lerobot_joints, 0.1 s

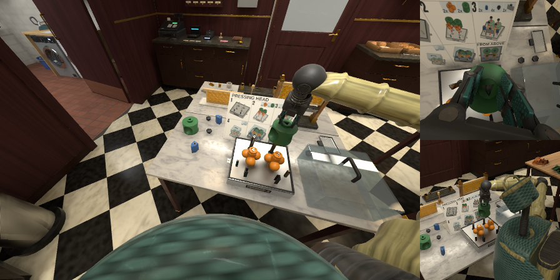R joints 114 76 79 129 80 97 93, 598 -414 295, 28 -25 -93, -67 -74 0, 38. Torso joints 631. Base. Camera 130 -9 699, 68 -7 -73, -10 -100 0
{"j1.pos": 113.9, "j2.pos": 75.8, "j3.pos": 78.5, "j4.pos": 129.3, "j5.pos": 79.9, "j6.pos": 97.2, "j7.pos": 92.9, "grip.pos": 34, "t1.pos": 630.6, "forward.pos": 0.0, "left.pos": 0.0, "turn_left.pos": 0.0}

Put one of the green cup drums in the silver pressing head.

{"j1.pos": 113.3, "j2.pos": 75.5, "j3.pos": 77.8, "j4.pos": 129.3, "j5.pos": 79.6, "j6.pos": 96.7, "j7.pos": 93.8, "grip.pos": 25, "t1.pos": 630.7, "forward.pos": 0.0, "left.pos": 0.0, "turn_left.pos": 0.0}
